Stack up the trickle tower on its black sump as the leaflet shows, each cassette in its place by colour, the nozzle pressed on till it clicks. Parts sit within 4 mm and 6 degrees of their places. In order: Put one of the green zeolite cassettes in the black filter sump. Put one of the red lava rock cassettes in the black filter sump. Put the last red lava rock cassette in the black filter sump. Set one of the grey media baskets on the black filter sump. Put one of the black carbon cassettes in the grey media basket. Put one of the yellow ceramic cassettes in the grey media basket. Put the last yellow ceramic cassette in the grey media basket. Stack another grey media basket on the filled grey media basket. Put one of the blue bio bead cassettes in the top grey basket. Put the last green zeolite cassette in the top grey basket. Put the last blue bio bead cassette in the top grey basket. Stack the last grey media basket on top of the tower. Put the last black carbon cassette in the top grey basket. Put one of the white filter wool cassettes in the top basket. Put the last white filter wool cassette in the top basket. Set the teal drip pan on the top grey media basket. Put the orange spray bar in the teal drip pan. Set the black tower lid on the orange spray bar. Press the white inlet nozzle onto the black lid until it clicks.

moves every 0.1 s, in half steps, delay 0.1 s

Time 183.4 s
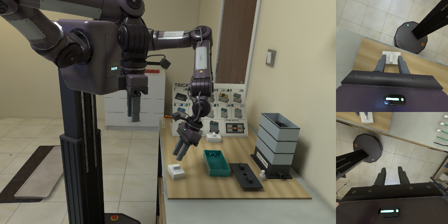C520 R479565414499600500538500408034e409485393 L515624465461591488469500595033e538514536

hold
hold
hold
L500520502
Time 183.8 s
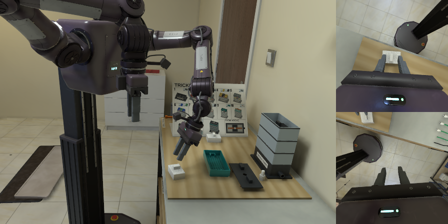C520 R479565414499600500538500408034e409485393 L515623465461591488469500595033e538514536

L502538502500498500500
L500542502e500538490
L500538502e503542493
L499530504e499534496
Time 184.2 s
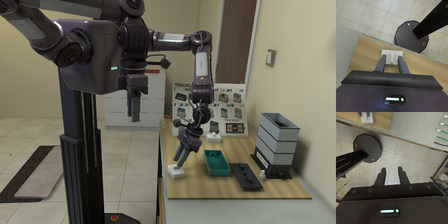C520 R479564414499600500538500408034e409485393 L516631465461591487468499595033e538519535

L499518504500500498500
L498508502
hold
hold
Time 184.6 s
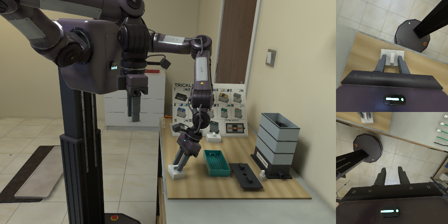C520 R479565414499600500538500408034e409485393 L516635465461591487468500595033e538524534

hold
L501498504500500500467
hold
hold
L498498502
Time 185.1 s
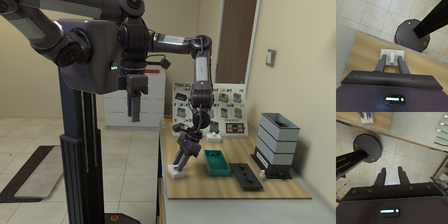C520 R479565414499600500538500408034e409485393 L516635465461591488468500595033e538524534

hold
hold
hold
hold
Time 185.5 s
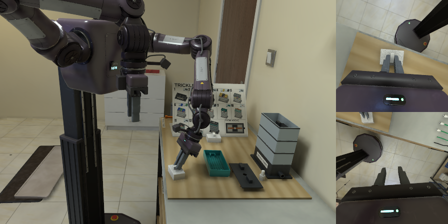C520 R479565414499600500538500408034e409485393 L516635465462591488468500595011e538524534

L498494502
L499474504
L503450506
L518426509498492500500
L537410516500484500500
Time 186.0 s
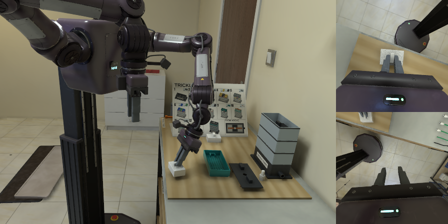C520 R479565414499600500538500408034e409485393 L516629465462592487468500595011e538520536

L559408522500474502500
L576416530500466502500
L589426535500464500500e501466563
L596434536500462500500e497472555
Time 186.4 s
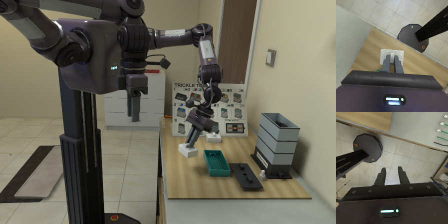C520 R479565414499600500538500408034e409485393 L529610469465591480450500587011e540510551

L599442536500462500500e496480549
L602448537500462500500e495484539
L604450539500462500500
L604448539500462500500
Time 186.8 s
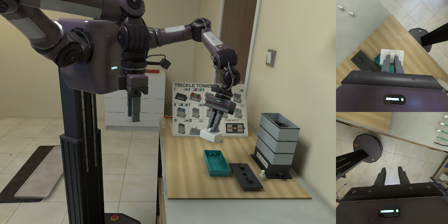C520 R479565414499600500538500408034e409485393 L551597477472591470427500569011e539505563

L604448539500462500500
L604448539500462500500
L602450539500462500500
L604450539500462498500
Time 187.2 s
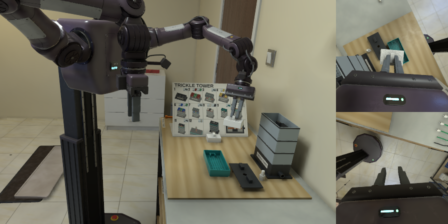C520 R479564414499600500538500408034e409485393 L575585486481591463410500544011e538503569

L604450539502462498500
L604452539502462500500
L604458539500464500500e503496445
L598470538500466500500
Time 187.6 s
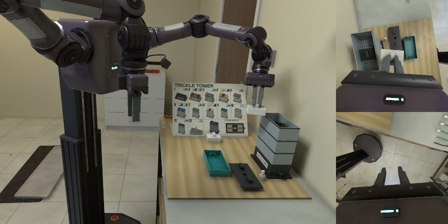C520 R479564414499600500538500408034e409485393 L599574495493591460401500516011e538501564

L581490533500472498500
L559512524500482498500
L531526515
L507528505502498498500
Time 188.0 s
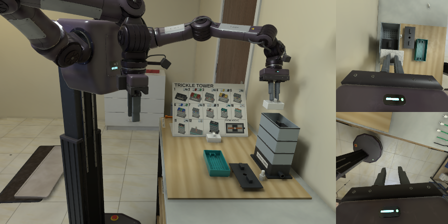C520 R479564414499600500538500408034e409485393 L618572502501591459400499495011e539505552

L496518503
L494506503
hold
hold
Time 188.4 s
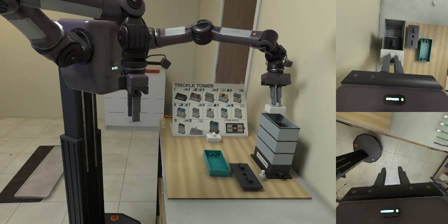C520 R479564414499600500538500408034e408485393 L620576502502591459400500494011e540507550

hold
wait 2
L490500502
hold
L492498503
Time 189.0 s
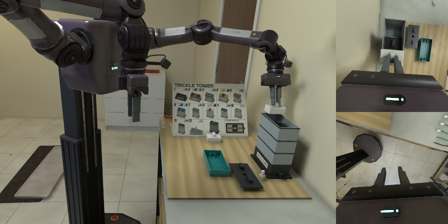C520 R479565414499600500538500408034e409485393 L619577502502591459400500495011e540507551

hold
hold
L494504499498498500500
L493510497
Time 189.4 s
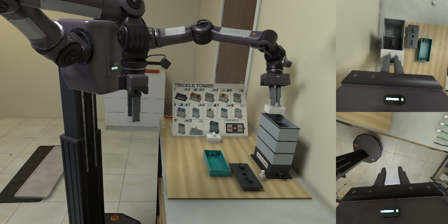C520 R479564414499600500538500408034e409485393 L619577502502591459400500494011e540507551

L494526499
L494540501
L496546503
L496544503
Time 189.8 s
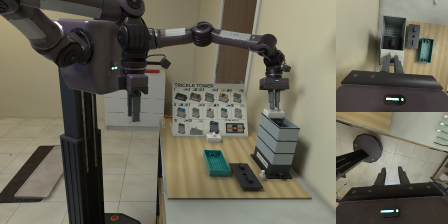C520 R479564414499600500538500408034e409485393 L619582502502591459400500494011e540510552

L494540503
L492532503
L494518503
L494506501
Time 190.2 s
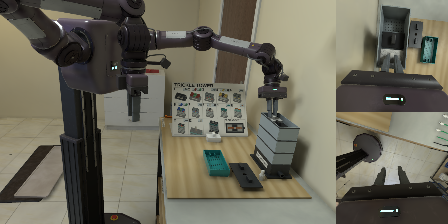C520 R479565414499600500538500408034e409485393 L619592502502591459400500494011e541515553

hold
hold
hold
L496500503500500500523
